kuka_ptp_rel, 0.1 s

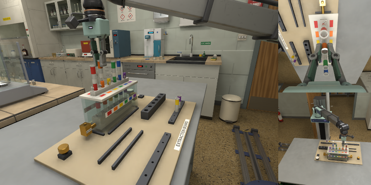R joints -32 102 233 233 -1 -101 -59, 823 477 1129, 2 -1 -100, 100 1 2, 14. Torso joints 677. Base. Camera 457 888 1193, 44 -84 -32, -89 -45 -3

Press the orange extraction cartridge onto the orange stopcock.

PTP_REL {A1 0.02, A2 -0.25, A3 -0.3, A4 -0.3, A5 0.00, A6 0.24, A7 -0.01}
GRIP(0.0)
